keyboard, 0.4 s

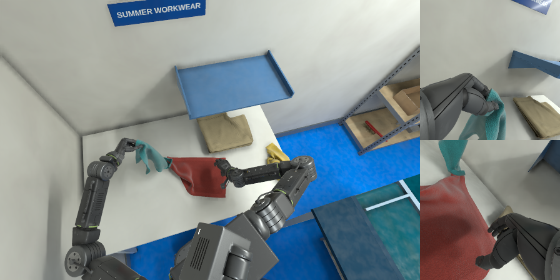R 116 1158 423, -9 99 14, -53 -16 83, 52, tips 13 7 104, 17 72 105, 4 72 105, -11 72 102, -23 74 92. L -262 872 426, 72 60 35, 38 7 -92, 0, tips 14 -33 105, 19 -46 107, 4 -43 108, -10 -38 102, -23 -40 92. Base. Camera 1214, 5 88 47, 100 -6 0

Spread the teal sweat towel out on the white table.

R> a42 r25 s28 i8 q5 j6 L> d25 f3 s17 i3 q11 j1
